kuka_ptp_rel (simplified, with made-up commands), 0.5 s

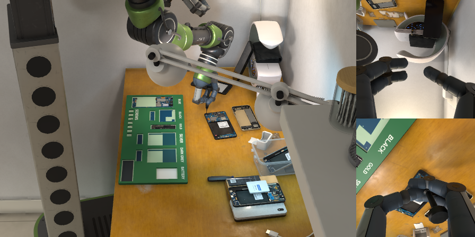R joints -36 13 58 -1 -109 1, 380 -11 53, 3 0 -100, 82 58 2, 0, tips 0 4 125, 12 -2 128, -12 3 128. L joints -18 -31 128 -46 -57 -60, 439 165 302, 71 -29 -64, 35 94 -4, 24, tips 0 21 130, 12 -20 130, -12 -20 130. Torso joints 792. Base. Camera -116 -1398 1054, 23 78 -58, 96 -28 0

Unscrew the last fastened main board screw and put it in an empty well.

R: PTP_REL {A1 6.82, A2 -6.51, A3 8.44, A4 28.91, A5 19.10, A6 51.63}
L: PTP_REL {A1 -0.02, A2 -0.06, A3 0.05, A4 -0.03, A5 0.01, A6 0.04}
L: GRIP(23.9)
